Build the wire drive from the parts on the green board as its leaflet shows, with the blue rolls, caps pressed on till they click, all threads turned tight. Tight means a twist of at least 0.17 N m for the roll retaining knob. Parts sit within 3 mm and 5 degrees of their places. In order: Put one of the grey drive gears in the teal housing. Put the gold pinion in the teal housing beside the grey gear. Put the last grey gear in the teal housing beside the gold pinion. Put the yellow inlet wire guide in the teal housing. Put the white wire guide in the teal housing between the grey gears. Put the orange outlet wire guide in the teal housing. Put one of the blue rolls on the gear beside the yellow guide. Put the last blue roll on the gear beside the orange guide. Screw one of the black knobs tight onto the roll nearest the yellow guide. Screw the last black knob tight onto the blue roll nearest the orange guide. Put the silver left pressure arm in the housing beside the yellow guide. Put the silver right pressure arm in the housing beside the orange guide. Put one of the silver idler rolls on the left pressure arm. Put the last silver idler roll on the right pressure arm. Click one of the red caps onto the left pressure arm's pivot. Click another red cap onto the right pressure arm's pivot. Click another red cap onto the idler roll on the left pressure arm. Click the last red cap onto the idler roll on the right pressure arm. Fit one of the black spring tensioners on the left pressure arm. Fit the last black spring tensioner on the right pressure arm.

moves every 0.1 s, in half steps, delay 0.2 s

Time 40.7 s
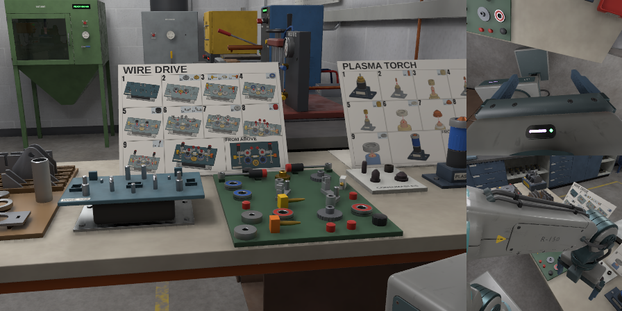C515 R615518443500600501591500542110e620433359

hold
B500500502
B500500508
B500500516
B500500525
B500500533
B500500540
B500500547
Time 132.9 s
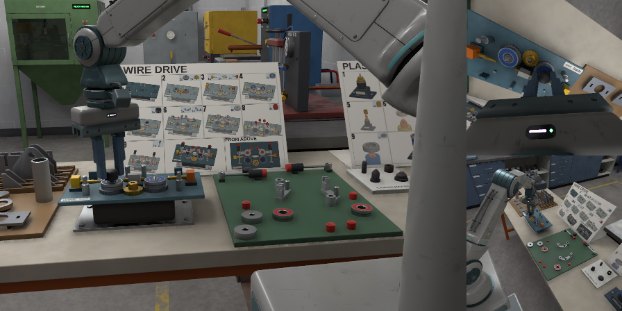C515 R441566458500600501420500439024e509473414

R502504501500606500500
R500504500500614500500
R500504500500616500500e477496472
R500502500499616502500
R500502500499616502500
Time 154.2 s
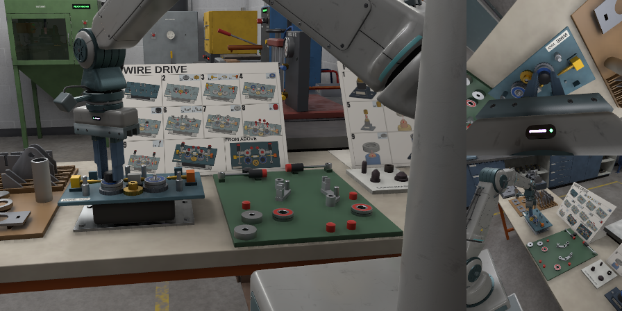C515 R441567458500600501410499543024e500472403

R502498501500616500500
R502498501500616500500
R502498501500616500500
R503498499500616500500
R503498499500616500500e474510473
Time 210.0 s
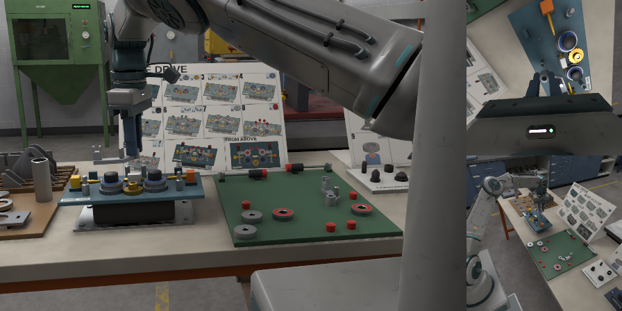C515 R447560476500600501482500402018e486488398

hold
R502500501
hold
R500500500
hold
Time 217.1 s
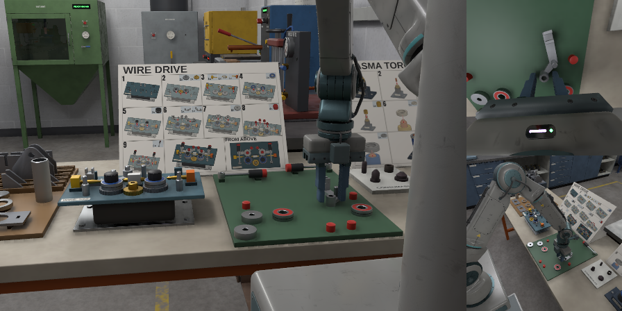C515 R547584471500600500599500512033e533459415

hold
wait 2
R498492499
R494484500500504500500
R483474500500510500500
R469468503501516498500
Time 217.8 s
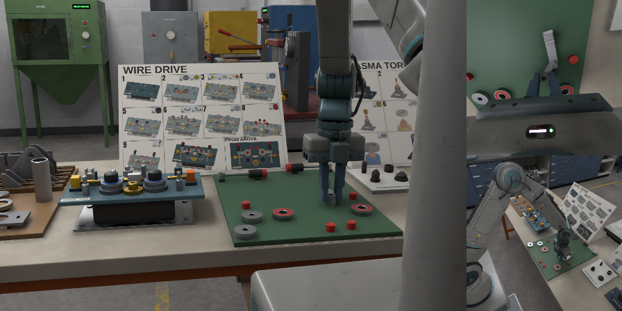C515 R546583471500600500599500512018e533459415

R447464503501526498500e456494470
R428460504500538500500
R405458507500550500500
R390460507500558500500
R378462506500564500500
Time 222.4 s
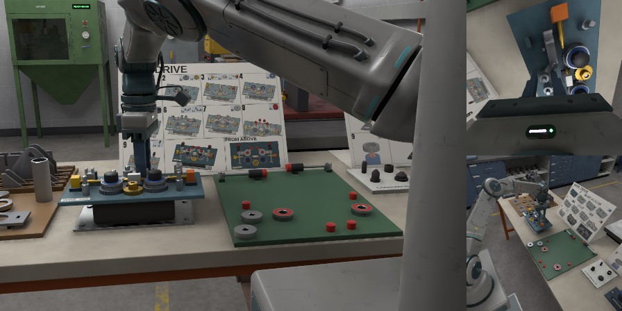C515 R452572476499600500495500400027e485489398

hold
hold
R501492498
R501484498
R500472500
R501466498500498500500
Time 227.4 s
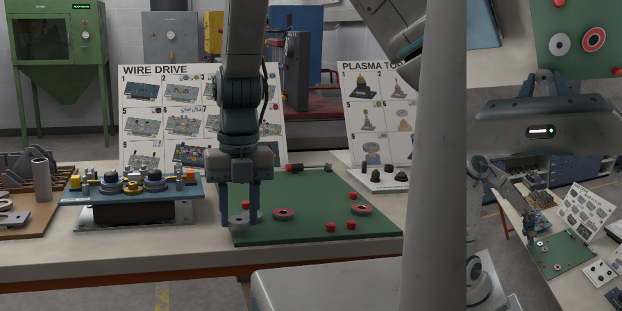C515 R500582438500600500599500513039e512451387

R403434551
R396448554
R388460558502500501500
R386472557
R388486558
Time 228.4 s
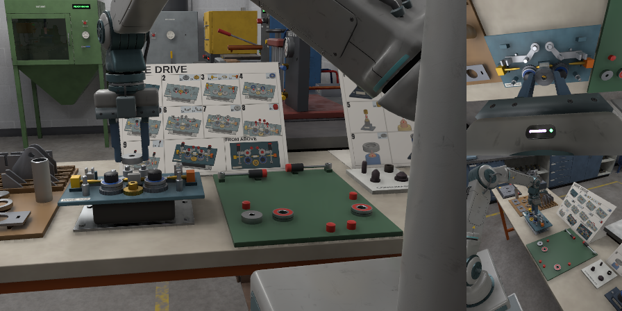C515 R450560463501600500599499513039e493473394

R481510510
R495506502
R500502500
hold
hold
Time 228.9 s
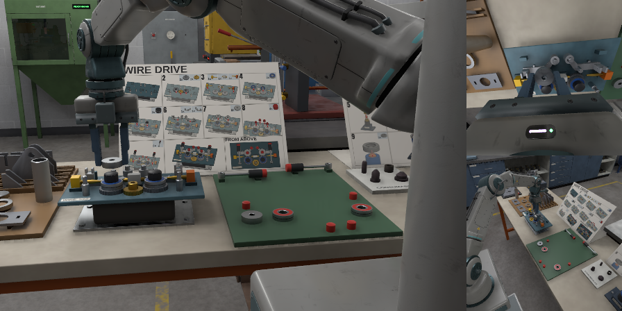C515 R439564468500600500599500513039e490483400

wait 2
R502504501
R502508501
R502510501
R500512500
R501516498
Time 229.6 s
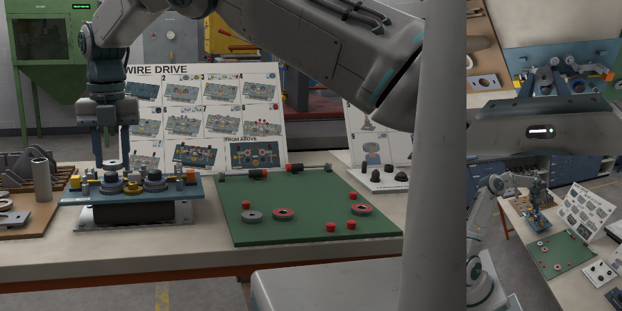C515 R439565469500600500599500513039e490483400

R501518498
R500518500e491512496
R502516501e491512496
R500514500e496506499
R500508500
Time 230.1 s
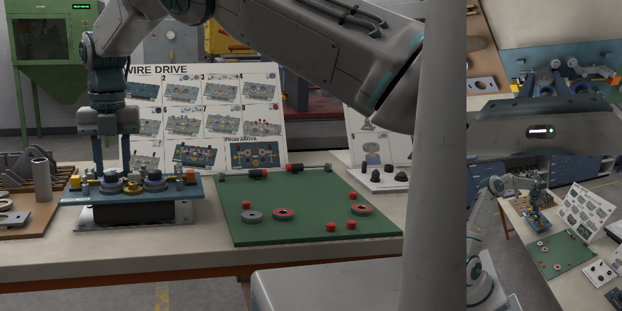C515 R439569468500600500599500513039e488485400

R500504500
hold
hold
R502502501500500500510
R502502501500500500507
hold
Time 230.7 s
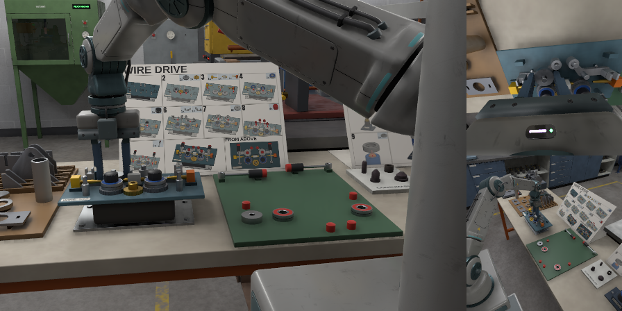C515 R439571468500600500599500513039e488486400

hold
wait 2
R500492500
R500482500
R500472500
R503464499
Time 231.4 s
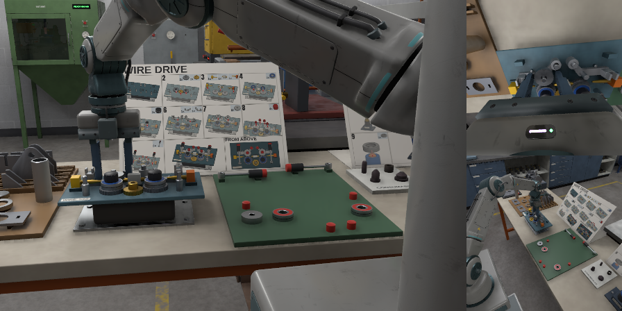C515 R439570469500600500599500513046e488485400

R510458497500502500500
R519456495500506500508
R538460491500510500500
R559470486500512500500
R583480480500518500500
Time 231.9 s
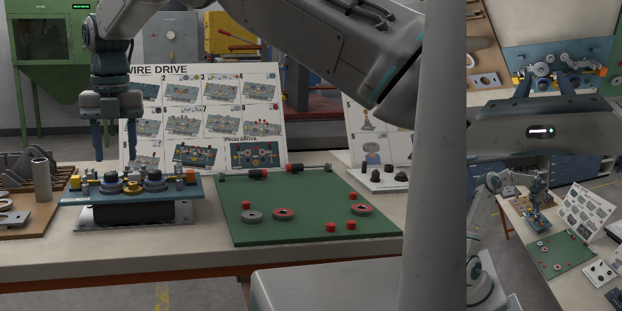C515 R442560468499600501599500510054e490480398

R601490477498522499500
R613500473498526499500e537440465
R620512471501526498500
R621522469501526498500
R620532471498528499500
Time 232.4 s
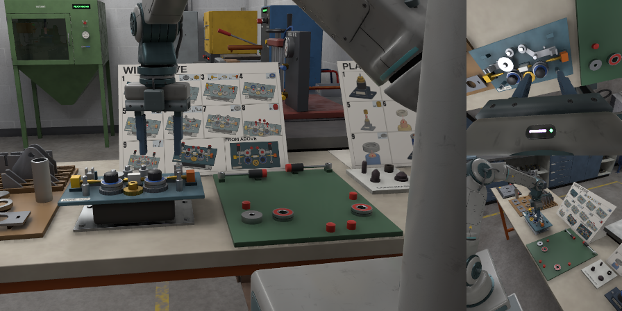C515 R467557462499600500600501491054e499463390

R614542475498526499500
R606550476498524499500
R588550478501520498500
R569546482501516498500
R547538488500510500500
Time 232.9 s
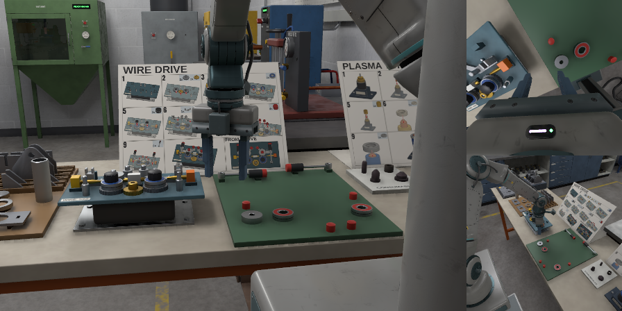C515 R494566456499600500596500471054e509454388

R533528493500506500500e498508512
R516516498
R505508498
R500504500
R500504500498502499500
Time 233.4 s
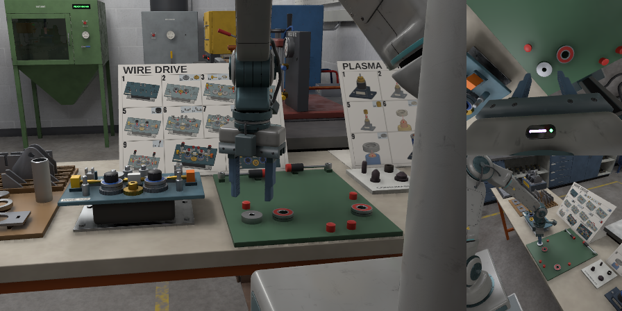C515 R506575453500600500593500462054e510455391

hold
R500500500500500500500
hold
hold
R500508500
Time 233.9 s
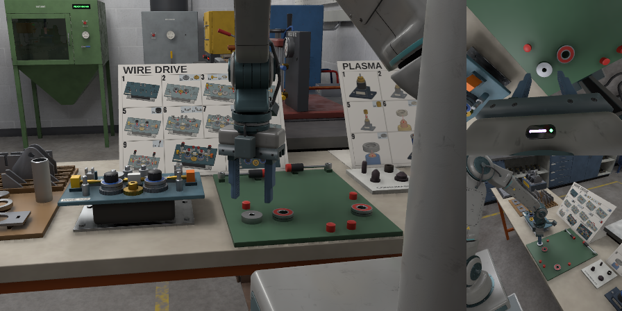C515 R506576453500600500592500462054e510455391

R500520500
R500534500
R502540501
R502536501
R500524500
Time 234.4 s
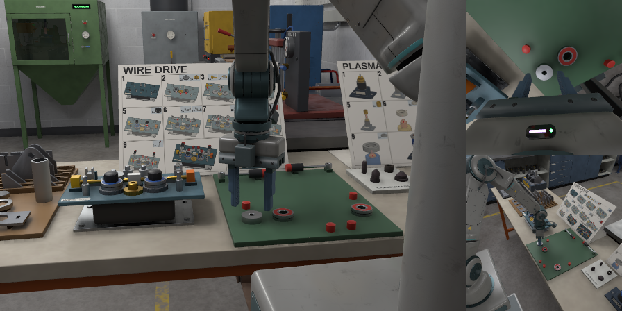C515 R506581453500600500592500462054e509457393

R500512500
R500504500500500500476
hold
hold
hold
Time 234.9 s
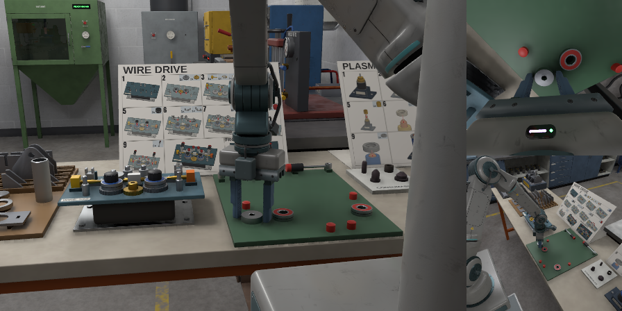C515 R506586453500600500592500462048e507460396

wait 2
R495484502500498500500
R488468504500496500500
R475452510500492500500
R460444515500488500500
R441434525500482500500
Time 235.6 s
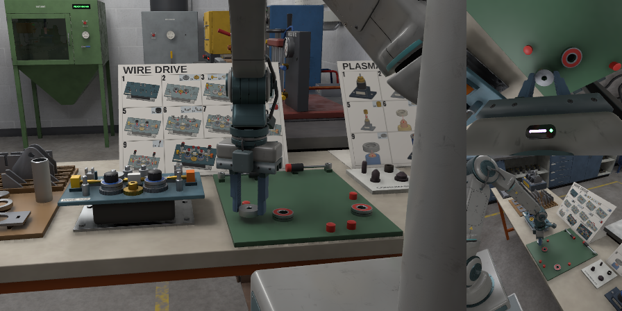C515 R505583454500600500593500463038e508459395

R426428530500476500500
R410434534500470500500
R399448539502468501500e473524503
R394468541502466501500
R397482540500468500500
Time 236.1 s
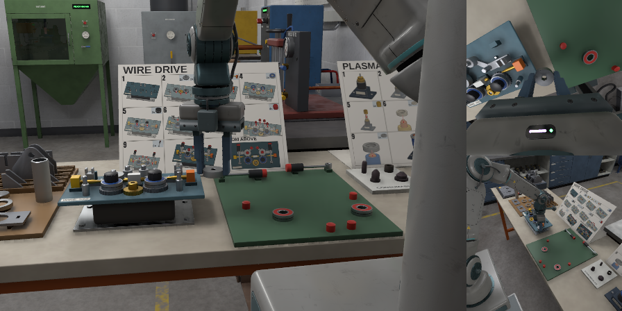C515 R488566460500600500598500481038e507457390

R414494535499472502500
R430502527499478502500
R450508519501484503500
R465510512502488501500
R484510509
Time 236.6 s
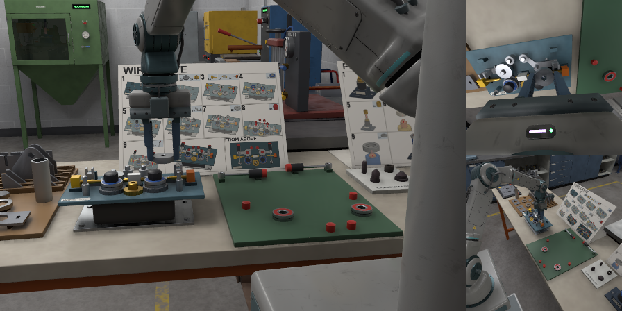C515 R462562470500600500600500509038e499468396

R495506502
R500504500
hold
hold
hold
hold
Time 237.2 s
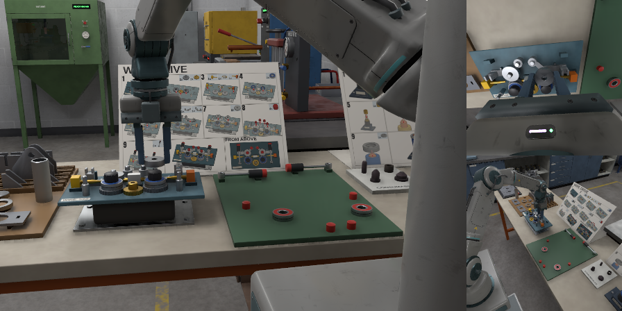C515 R459564471500600501599500513038e497472398

R502502501
R502506501
R502512501
R500514500
R500516500
R500516500
R502516501
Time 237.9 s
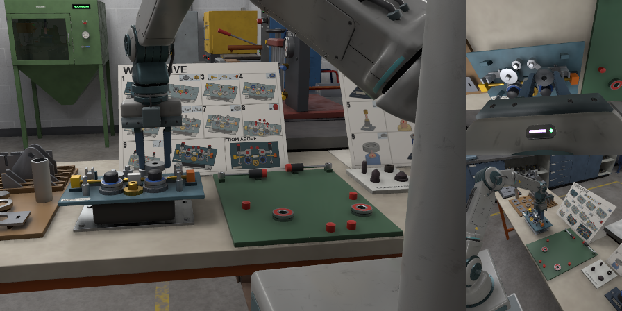C515 R459566471500600501599500513038e496473399

R502516501
R500514500
R500510500
hold
hold
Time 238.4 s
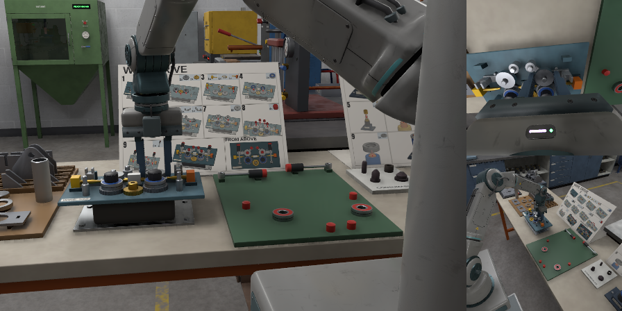C515 R459571471500600501599500513038e495475400

R501502498500500500510
R501502498500500500508
hold
hold
hold
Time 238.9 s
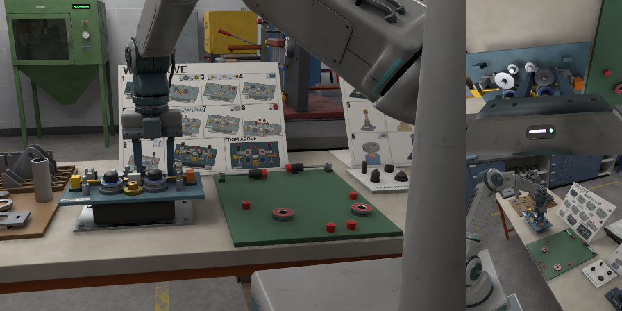C515 R459571471500600501599500513048e495475400

hold
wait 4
R502492501
R502484501
R500474500
R500468500
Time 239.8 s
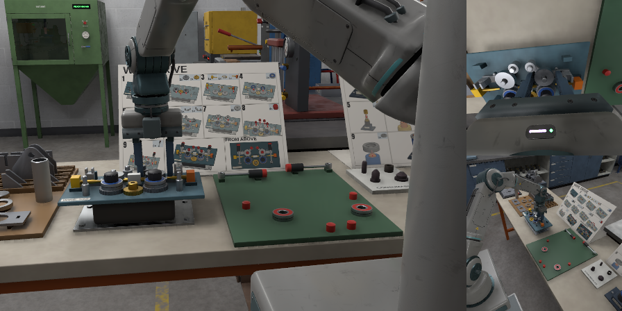C515 R459571471500600501599500513046e495474400

R502458501
R506450500e509480488
R515450499e511476487
R527458497500500500484e517472489
R546466498e526466489
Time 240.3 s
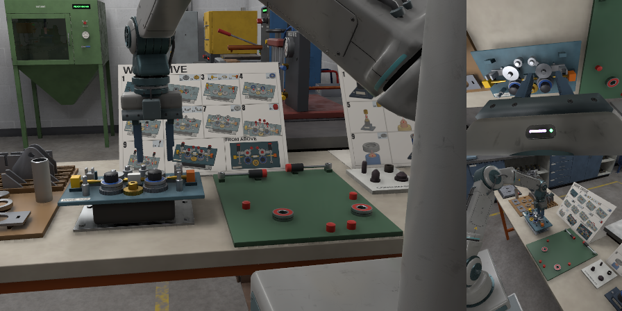C515 R460561471500600501599500513046e498470398

R564474495e530462488
R584484494e538458489
R599492493498500499500e544458491
R609502495e545462494
R610514493e541468499
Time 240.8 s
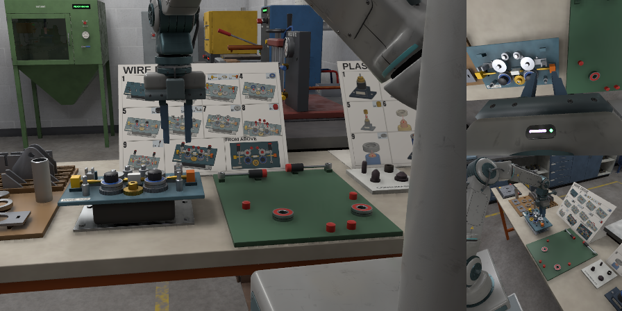C515 R473553470500600501599500513030e505461394

R595528494e533480504
R577540495e521492512
R555556497e507506520
R536566497e497516525
R518564498e491522524
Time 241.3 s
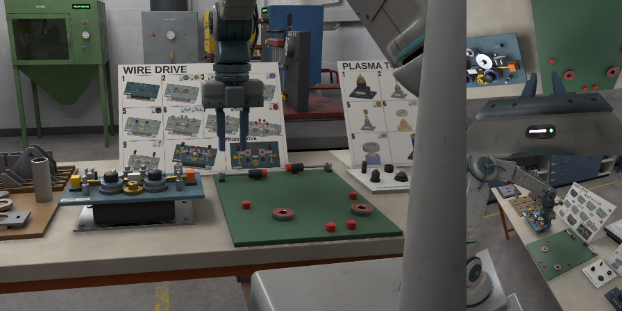C515 R497557469500600500599500513030e514454395

R507556498e489522524
R501544498e489518517
R500532500
R499518502
R500508500
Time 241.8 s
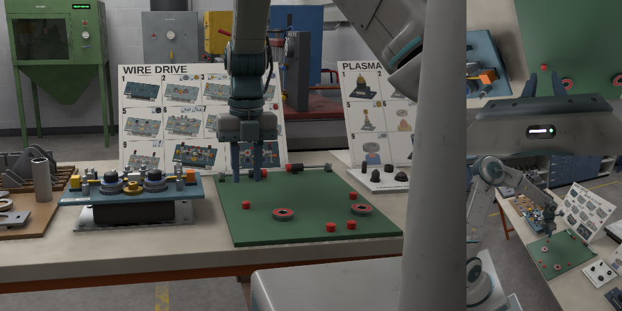C515 R504572468500600500599500513030e513459401

hold
R500502500
hold
R500500500
hold
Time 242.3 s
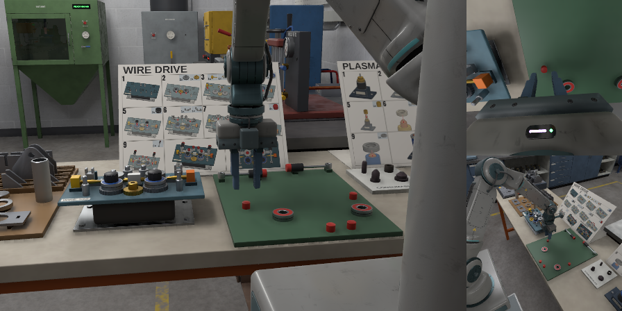C515 R504576468500600500599500513030e512460402

hold
R500508500
R500520500
R500532500
R500540500
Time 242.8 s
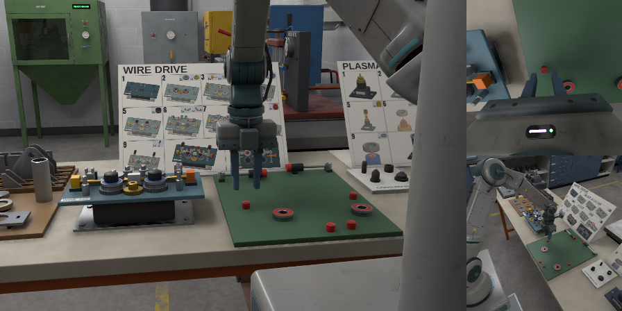C515 R504577468500600500599500513030e512460402

R500534500
R500524500
hold
R500504500500498500478
hold
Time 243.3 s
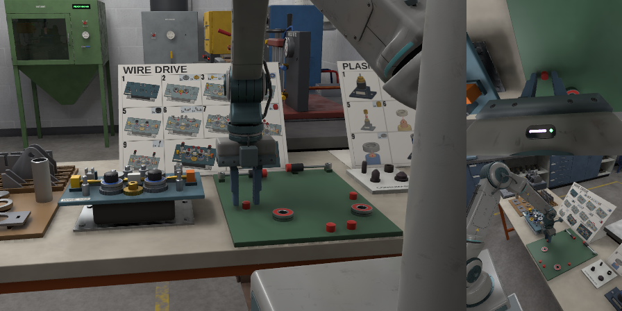C515 R504585468500600500599500513030e510465406

hold
hold
hold
hold
R497486501
R493468502
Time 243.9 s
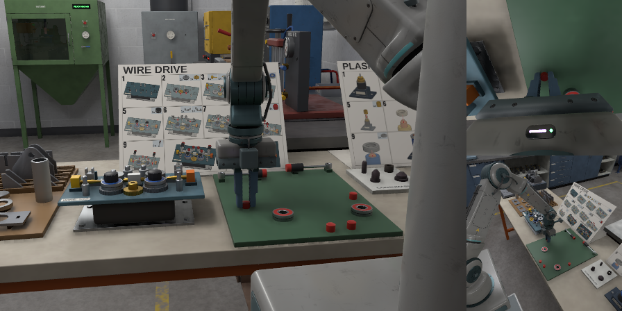C515 R504585468500600500599500514015e510465406

R480452503
R466444504
R447438505
R431436508
R412446511e472510478
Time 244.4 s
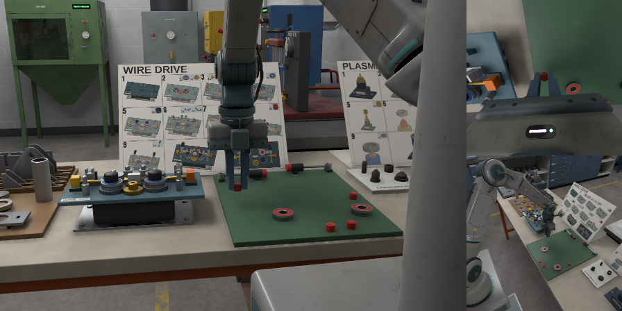C515 R498575469500600500599500514015e510461402

R399458513e462524488
R390472513e458534497
R387478515e459542506
R388488513499502502500e460550510
R392494514e462558515
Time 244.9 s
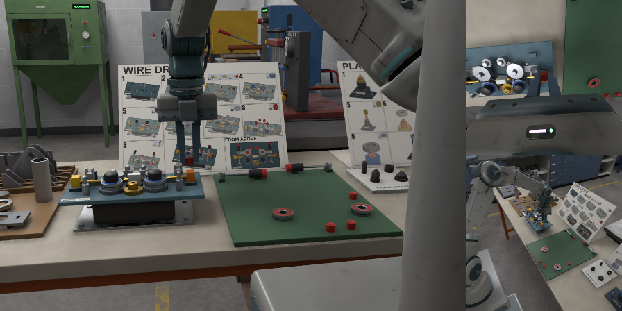C515 R473563472501600500599499514015e503465398

R406500511501500503500
R424502509
R443504508
R461506506
R480508503
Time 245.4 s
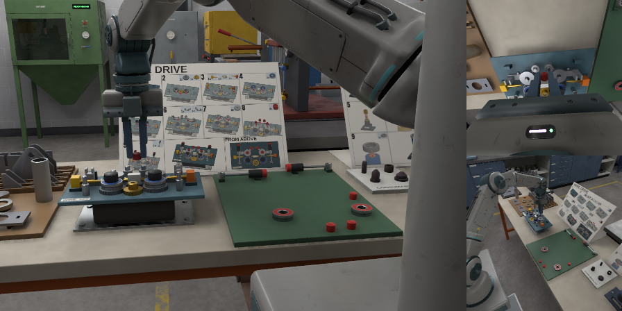C515 R450562475500600500599500513015e493479402

R493506502
hold
hold
hold
hold
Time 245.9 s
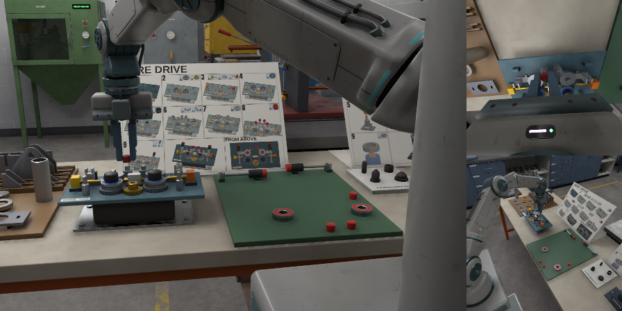C515 R444563476499600500599501513015e492484404

hold
R503504499
R503508499
R501512498
R500514500
R500516500
R500516500
R500516500
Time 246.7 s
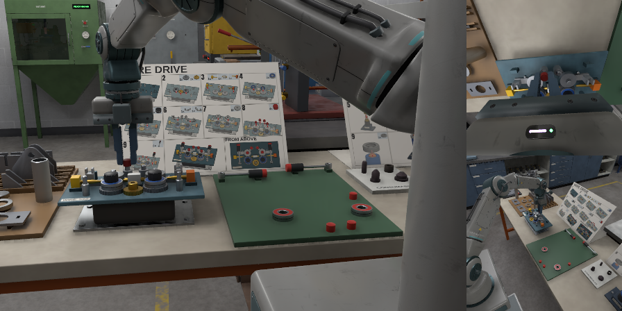C515 R445566475499600500599501513015e491484404

R500514500
R500516500
hold
R502506501
R502498501
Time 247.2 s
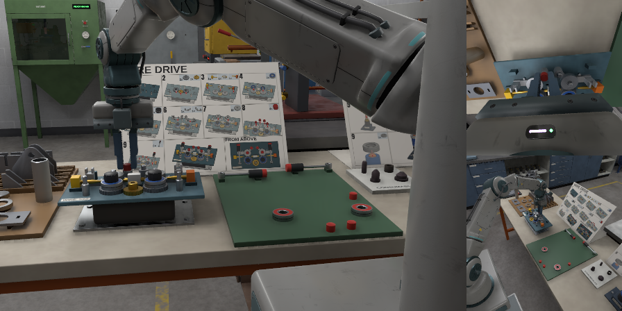C515 R445567475499600501599501513015e491485404

R502494501
hold
hold
R500492500500500500510
R500492500500500500507
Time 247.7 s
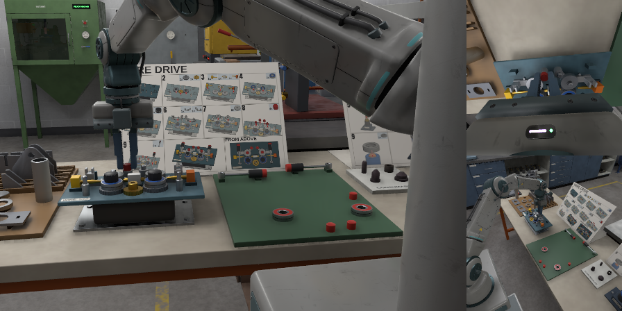C515 R445567475499600500599501513015e491485404

hold
R503500499
hold
hold
hold
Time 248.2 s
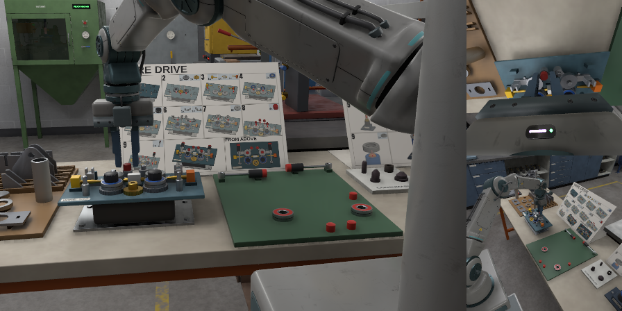C515 R445567475499600500599501513022e491485404

R500492500
R503484499
R510476495
R523474492500500500508
R540472485
R560474478
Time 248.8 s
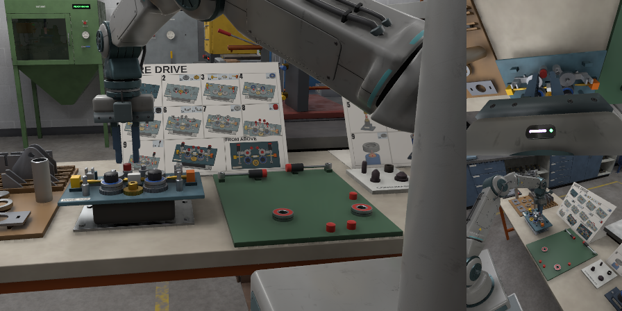C515 R445564475499600500599501513022e492483404

R582480470e530430460
R602486464e538426457
R615494458
R622498455
R627504454
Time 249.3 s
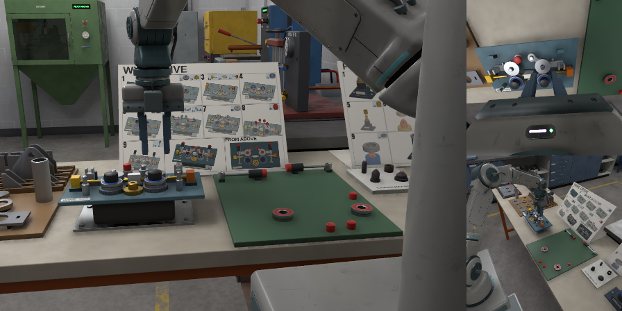C515 R463558469499600500599501513030e499466395

R627506454
R627512454
R625518454
R622524455499500497500e548470486
R620530456e543476493
